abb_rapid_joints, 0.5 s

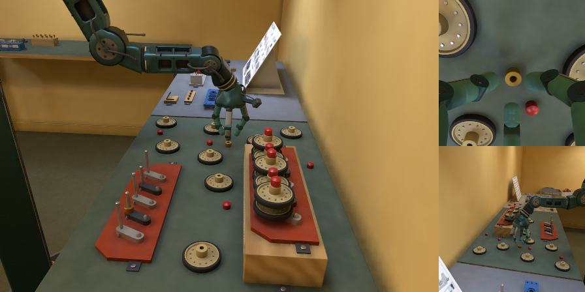R joints 25 17 72 13 -51 158, 506 -174 47, -1 0 -100, -99 14 1, 32, tips 0 -25 153, 21 12 152, -22 12 152. Torso joints 801. Base. Camera -33 -985 500, 47 76 -46, 86 -52 2
MoveAbsJ [24.6,16.6,72.2,13.4,-51.2,158.3], vmax, fine, tool0;
g_MoveTo 32.4;
Set_thumb [0.0,-24.6,152.7];
Set_index [20.8,12.0,152.2];
Set_middle [-21.6,12.5,152.5];
Set_torso [801.1];
Set_base [0.0,0.0,0.0];

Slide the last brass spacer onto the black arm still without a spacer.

MoveAbsJ [25.0,16.8,69.7,14.8,-48.9,156.7], vmax, fine, tool0;
g_MoveTo 32.7;
Set_thumb [0.0,-25.0,152.8];
Set_index [20.3,11.6,152.1];
Set_middle [-21.9,12.1,152.4];
